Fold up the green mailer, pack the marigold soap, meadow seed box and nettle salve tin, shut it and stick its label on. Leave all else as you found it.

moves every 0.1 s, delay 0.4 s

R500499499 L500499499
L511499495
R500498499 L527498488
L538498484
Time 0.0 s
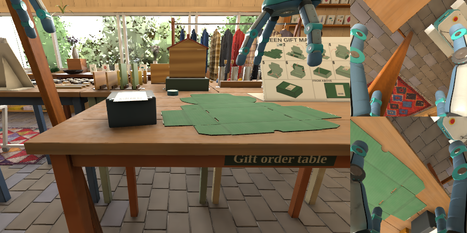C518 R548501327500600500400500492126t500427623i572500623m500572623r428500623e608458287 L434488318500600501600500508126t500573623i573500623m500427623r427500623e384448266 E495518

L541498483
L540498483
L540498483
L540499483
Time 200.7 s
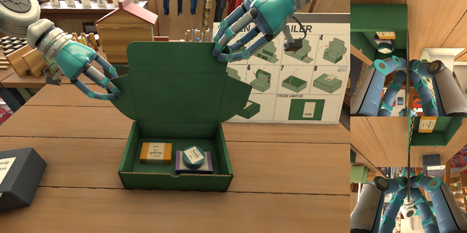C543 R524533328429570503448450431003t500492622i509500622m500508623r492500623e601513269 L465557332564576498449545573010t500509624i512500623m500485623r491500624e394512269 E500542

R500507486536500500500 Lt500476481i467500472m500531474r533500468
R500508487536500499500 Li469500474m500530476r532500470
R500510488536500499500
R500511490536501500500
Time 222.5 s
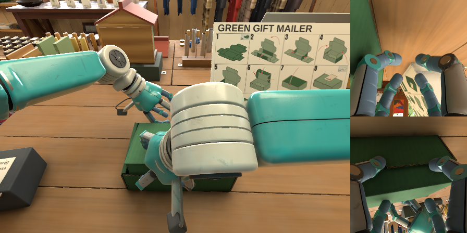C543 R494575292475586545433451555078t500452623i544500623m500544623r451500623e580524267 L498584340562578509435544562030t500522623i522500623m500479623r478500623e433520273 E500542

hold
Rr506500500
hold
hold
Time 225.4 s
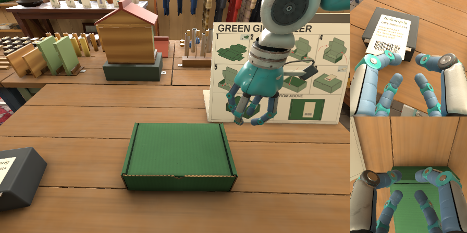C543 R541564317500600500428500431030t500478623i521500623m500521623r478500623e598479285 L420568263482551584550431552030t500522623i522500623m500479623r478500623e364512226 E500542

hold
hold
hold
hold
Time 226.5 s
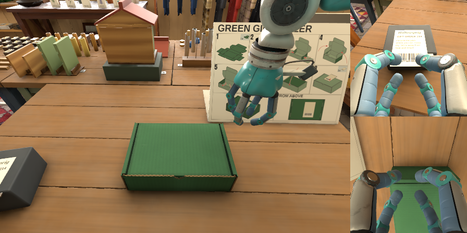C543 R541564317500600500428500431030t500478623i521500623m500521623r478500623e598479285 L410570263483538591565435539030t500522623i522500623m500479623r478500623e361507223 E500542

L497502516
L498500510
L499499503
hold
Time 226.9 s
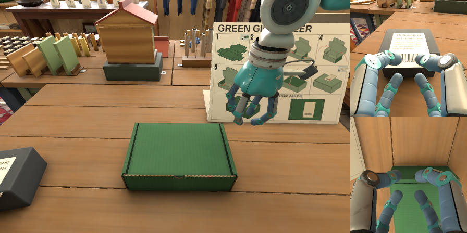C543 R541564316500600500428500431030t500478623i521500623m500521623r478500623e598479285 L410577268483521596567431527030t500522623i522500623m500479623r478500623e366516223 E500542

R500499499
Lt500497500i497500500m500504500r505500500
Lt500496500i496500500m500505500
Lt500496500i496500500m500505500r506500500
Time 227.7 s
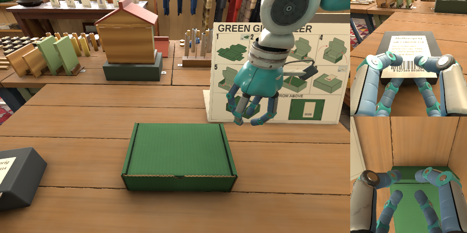C543 R541564316500600500428500431030t500478623i521500623m500521623r478500623e598479285 L409578273483521596567431527023t500519623i519500623m500482623r482500623e366515226 E500542

Lt500496500i495500500m500505500r506500500
Lt500496500i495500500m500506500
Lt500496500i495500500m500506500r505500500
Lt500496500i495500500m500506499r505500499
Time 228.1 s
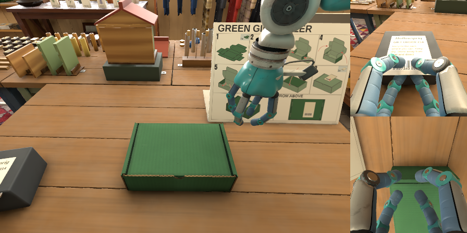C543 R541564316500600500428500431030t500478623i521500623m500521623r478500623e598479285 L409578273483521596567431527013t500514623i515500623m500487623r488500623e366515226 E500542

Lt500501500m500506499r505500499
Lt500497498i494500497m500507496r507500496
Lt500493496i489500493m500512492r512500492
Lt500491495i487500491m500515490r515500490
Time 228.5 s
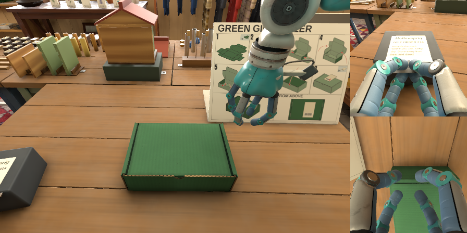C543 R541564316500600500428500431030t500478623i521500623m500521623r478500623e598479285 L409578273483521596567431527004t500510623i510500624m500492624r492500624e366515226 E500542

Lt500493496i489500493m500513492r513500492
L500497499i490500494
L500486498
L502474497
L511468498500502500500
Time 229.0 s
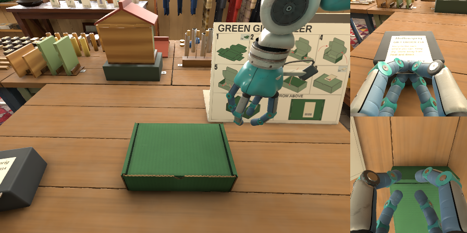C543 R541564316500600500428500431030t500478623i521500623m500521623r478500623e598479285 L409578273483521596567431527001t500508622i507500623m500494623r494500623e366515226 E500542

L522470502501503500500
L535481509501503500500
L547493515500503500500e523526517
L553500516500503500500e530532521
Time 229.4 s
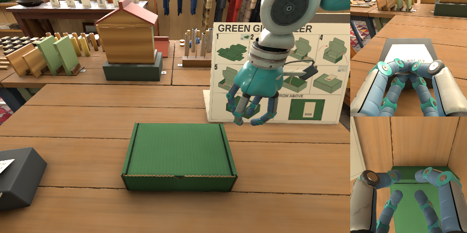C543 R541564316500600500428500431030t500478623i521500623m500521623r478500623e598479285 L410571272483521596567431527001t500508622i507500622m500494623r494500623e364512225 E500542

L554501516500503500500
L553500516500503500500
L554499516500503500500
L554500516500503500500
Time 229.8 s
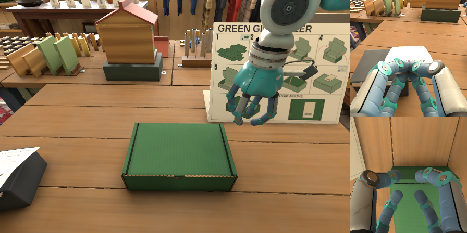C543 R541564316500600500428500431030t500478623i521500623m500521623r478500623e598479285 L427565277488521597568431524001t500508622i507500622m500494623r494500623e368516229 E500542

L553500517500503500500e542519519
L553500516500504500500
L553500516500504500500
L553500516500503500500
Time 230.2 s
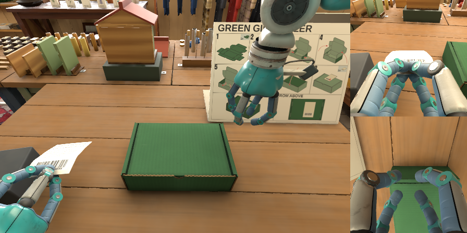C543 R541564316500600500428500431030t500478623i521500623m500521623r478500623e598479285 L450565283491521597569431521001t500508622i507500622m500494623r494500623e384529237 E500542

L553499516500503500500
L553499516500503500500
L553500516500503499500
L553500516500503499500t500493496i488501493m500515491r515500491
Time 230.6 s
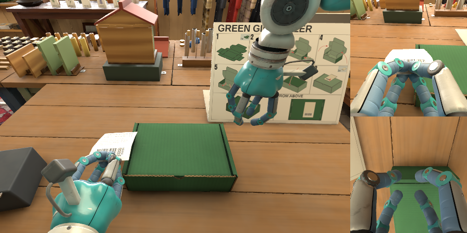C543 R541564316500600500428500431030t500478623i521500623m500521623r478500623e598479285 L473566290496521598570431518001t500508622i507500622m500494623r494500623e402537243 E500542

L550499515500503500500t500492495i486501491m500517489r517500489
L531499509t500491495i486501491
Li486501491
L500499499t500493496i488501493m500515491r515500491
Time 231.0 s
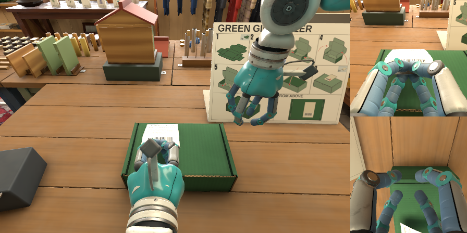C543 R541564316500600500428500431030t500478623i521500623m500521623r478500623e598479285 L497566298500521598571431515001t500508622i507500622m500494623r494500623e423540247 E500542

Lt500495498i491501495m500512493r512500493
R496499499 L500499499500501500500i491501495
R476502500 L499503497t500495497i491501495
R453505500 L497507494500501500500i491501495
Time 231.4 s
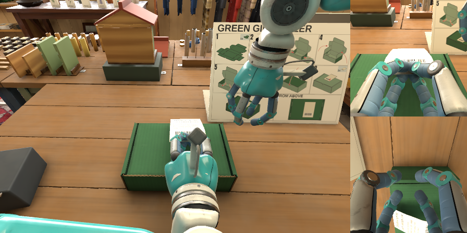C543 R541564316500600500428500431030t500478623i521500623m500521623r478500623e598479285 L508566301501521598571431514000t500507622i507500622m500494623r494500623e436539249 E500542

R443506500 L497510495
R445507500e451510506 L499511498500501500500
R457513499501500500500 L501511499
R469520499 L500510499
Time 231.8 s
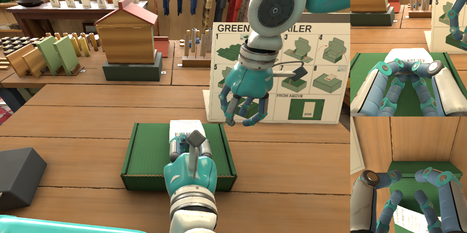C543 R533565317500600500428500431030t500478623i521500623m500521623r478500623e594480286 L507567300502521598571431513001t500507622i507500622m500494623r494500623e435539249 E500542

R480521499 L500506499
R488518499
R495515500
R498514499
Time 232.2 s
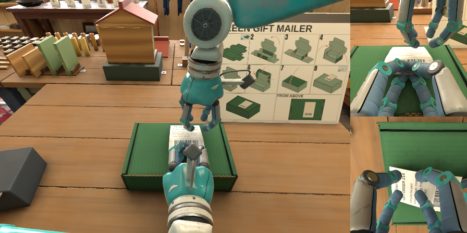C543 R513570317500600500428500431030t500478623i521500623m500521623r478500623e574486289 L507572299504521598571431512001t500508622i507500622m500494623r494500623e435540247 E500542

R500511498i502500501 Lt500493496i489501493m500514491r514500491
Rm500504503 Lt500492495i487501492m500516490r516500490
Ri505500503m500505503 Lt500491495i485501491m500517489r517500489
Ri506500504m500506504r500500501 Li486501491
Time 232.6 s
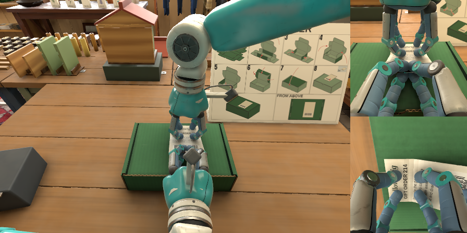C543 R508577318500600500428500431028t500478623i519500622m500519621r478500623e566492288 L507574299504521598572431512001t500508622i508500623m500493623r494500623e436540247 E500542

Ri507500504m500507504 Li486501491
Ri508500504m500508504 Li486501491
Ri509500504m500509504 Lt500493496i489501493m500513492r513500492
R501508497 Lt500498499i496500498m500505498r505500498
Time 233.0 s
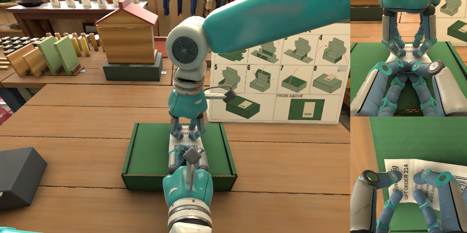C543 R508578318500600501428501431026t500479623i518500621m500518621r479500623e565493288 L507574299504521598572431512001t500508622i507500622m500493623r494500623e436540247 E500542

Ri510500505m500510505 Lt500501500i501500500m500499500r499500500
Ri511500505m500511505r499500500 Lt500502500i502500500m500498500r498500500
Ri512500505m500512505 Lt500503500i503500500m500497500r497500500
Rm500513504 Lt500503499i503500499m500496499r496500499
Ri513500504m500513504 Lt500510499i510500499m500488499r487500499
Ri513500504m500514504 Lt500510500i511500499m500488498r487500499
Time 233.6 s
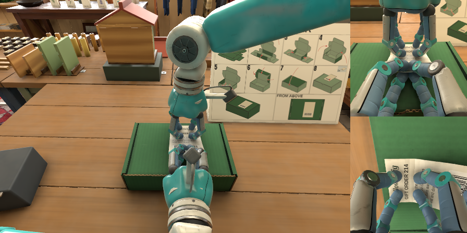C543 R508578318500600501428500431026t500478623i518500622m500518622r479500623e565493288 L507574299503521598572431512003t500509623i509500623m500492624r493500624e436540247 E500542

Rr498500501 Lt500506501i507500501m500489499r487500500
Rt500498501i512500504m500513504 Lt500500501i502500501m500492499r490500500
Ri512500504 Lm500493500r492500501
Lt500499500
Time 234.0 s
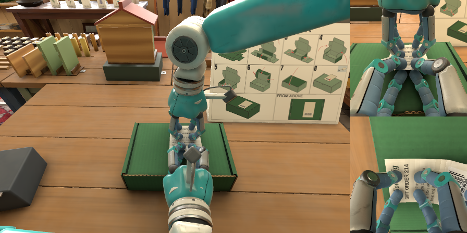C543 R508578318500600501428501431027t500479623i520500623m500520623r479500623e565493288 L507573300504521598571431512015t500515622i514500622m500486624r487500623e436540247 E500542

Ri513500503 L498504497m500495501
Rm500513503r497500501 L498504490e501501498
Rt500497501 L498504481m500496502r496500501
L499504476m500497502r497500501
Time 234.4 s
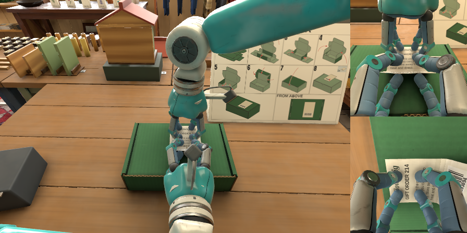C543 R508578318500600501428501431028t500479623i521500623m500521623r479500623e565493288 L508572300504521598571431512027t500520623i520500623m500479622r479500622e436540247 E500542

Rr497500502 L495503477r498500501
L475500484m500499501r499500501
Rt500497502 L455497492500499499500m500500501r501500501
L452495499500498493500m500503500r504500500
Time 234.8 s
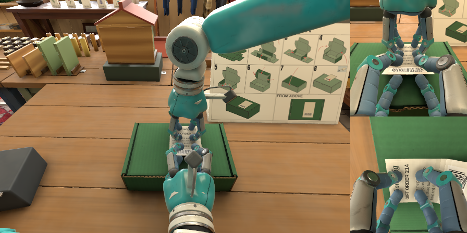C543 R508578318500600501428501431029t500479623i522500623m500522623r479500623e565493288 L507573296504521598571431512029t500520623i520500623m500477622r477500622e435540247 E500542

R502507497i510500503m500510503r496500501 L460495503499496486500m500504499
R502501497i508500503m500508503r496500501 L468495506498494481500
R502495496t500497501i507500503 L471496507498493479500
R500494493i504500502m500505502r499500501 L472496507498492478500m500501500r501500500
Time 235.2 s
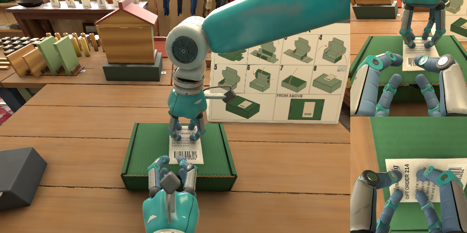C543 R507578318500600501428500431032t500479623i523500623m500524623r479500623e565493288 L497573290503521598571431512030t500520623i520500623m500476624r476500623e426542244 E500542

R498497491t500501499i497500499m500497499r502500499 L472496506498492477500
R498505493t500502499i492500497m500492497 L472496506498493477500
R499511497i492500497m500491497 L472496507499493477500e474492494
R500509499i494500498 L472496507499493477500
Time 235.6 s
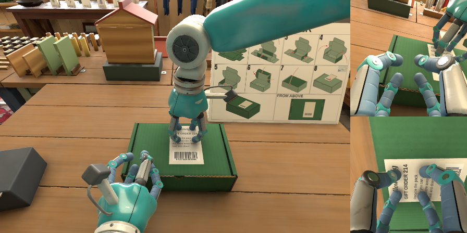C543 R508577317500600500428500431040t500477624i530500626m500530626r476500624e566492288 L482571292502523597550415519026t500520623i520500623m500480623r480500623e411540242 E500542

R501507499m500495499 L472496507498493477500
R501500499i496500499 L472497508498493477500
R501494496 L472497508498493477500
R500493483i499500500m500499500e508493502 L472496507498493477500
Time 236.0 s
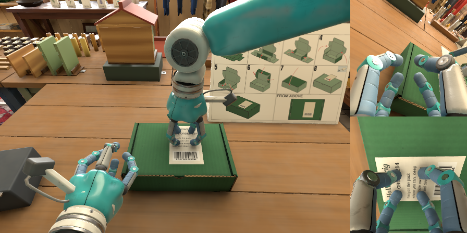C543 R507578315500600501428501431034t500478623i525500624m500525624r478500623e566493288 L470570295500526597516405526026t500520623i520500623m500480623r480500623e399538239 E500542

R500496472i501500500e508494502 L473495506498493478500
R500506479m500501500 L472495506498493478500
R500512492 L472496507498493477500
R500510499 L472497508498493477500
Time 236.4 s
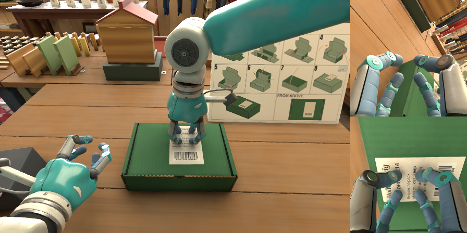C543 R507577314500600500428501431029t500478623i521500623m500521623r478500623e567492287 L458569298500529596479406529026t500520623i520500623m500480623r480500623e389533234 E500542

R500506498 L474497507498493479500
R500499498 L483497504499496487500
R500492497r500500501
R501492491 L500499500500500499500
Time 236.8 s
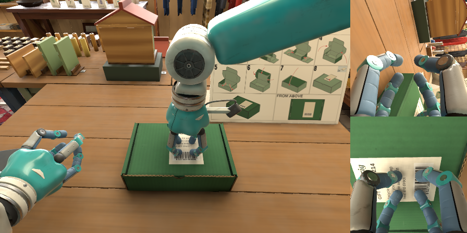C543 R507578307500600501428501431029t500479623i522500623m500521623r479500623e568492288 L445567302501532595447420528026t500520623i520500623m500480623r480500623e379528230 E500542

R501496484
R500507487
R500513496
R500509500
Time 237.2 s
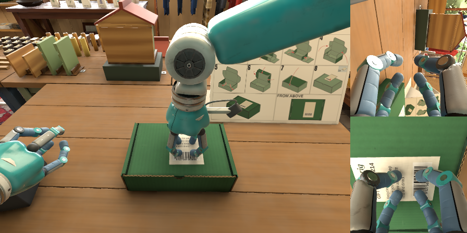C543 R507577306500600501428501431030t500478623i522500623m500521623r478500623e569491288 L438567303502534594430433526026t500520623i520500623m500480623r480500623e374524227 E500542

R501505499
R502493500r498500501
R506478501
R516467507
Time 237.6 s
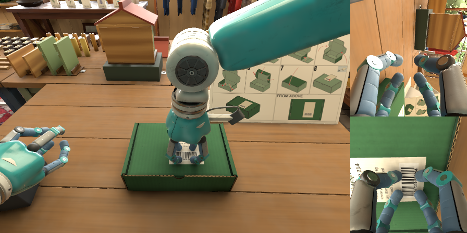C543 R507578302500600501428501431029t500479623i522500623m500521623r480500623e570492288 L438567304502534594430434526026t500520623i520500623m500480623r480500623e374524227 E500542

R529466511e529473505
R537466515
R541466517
R542465518
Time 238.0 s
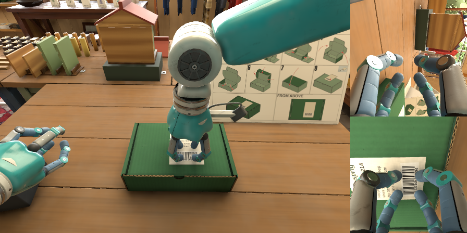C543 R508574302500600501428501431030t500478623i522500623m500522623r478500623e572490288 L438567303502534594430434526026t500520623i520500623m500480623r480500623e374524227 E500542

R539467516
R524479509
R509493503
hold
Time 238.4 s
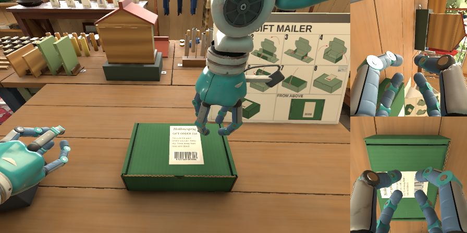C543 R523560309500600501428500431030t500478623i522500623m500522623r478500623e586478289 L438567304502534594430434526026t500520623i520500623m500480623r480500623e374524227 E500542

hold
hold
hold
hold
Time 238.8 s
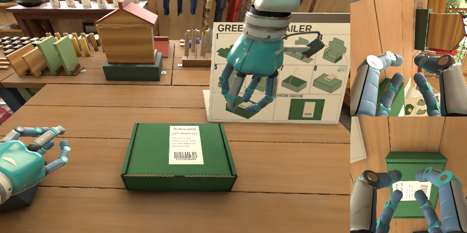C543 R534551313500600501428500431030t500478623i522500623m500522623r478500623e596472287 L438567304502534594430434526026t500520623i520500623m500480623r480500623e374524227 E500542

hold
hold
hold
hold
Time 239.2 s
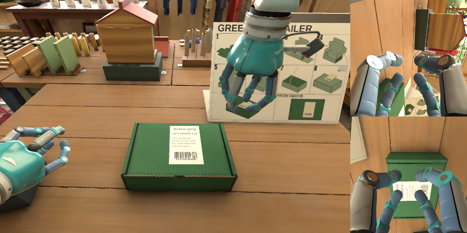C543 R534551313500600500428500431030t500478623i522500623m500522623r478500623e596472287 L438567304502534594430434526026t500520623i520500623m500480623r480500623e374524227 E500542

hold
hold
hold
hold
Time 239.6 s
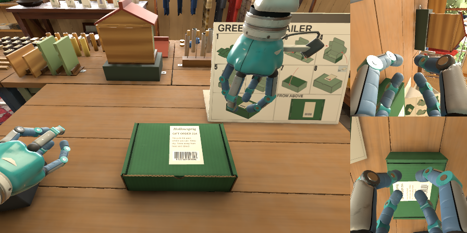C543 R534551313500600500428500431030t500478623i522500623m500522623r478500623e596472287 L438567304502534594430434526026t500520623i520500623m500480623r480500623e374524227 E500542

done
